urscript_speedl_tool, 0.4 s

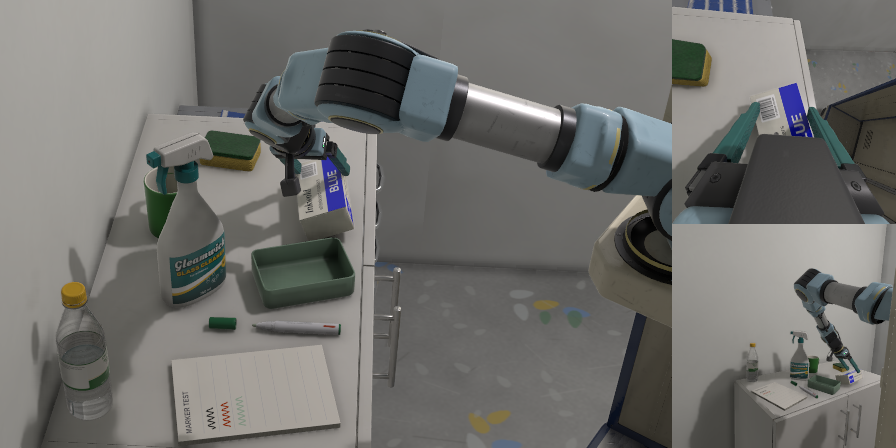R 6 1041 1483, 28 77 57, 95 -16 -25, 71. Camera 1109, 2 61 79, 100 -3 0

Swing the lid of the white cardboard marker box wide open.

speedl(in_tool([-0.009, 0.004, 0.016, 0.32, -0.13, 0.23]), a=5)
rq_move(40)
